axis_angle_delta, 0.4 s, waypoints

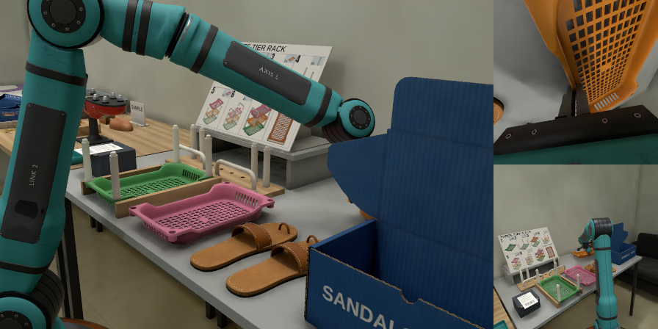R 739 -322 818, 24 -44 -87, 96 -1 27, 4. Base. Camera 91 -925 1195, 44 85 -29, 89 -46 1

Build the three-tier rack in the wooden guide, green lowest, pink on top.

position: -7.7 8.5 7.2; rotation: 0.05 -0.23 0.97 26.5; gripper: 0.0
base: 0.0 0.0 0.0
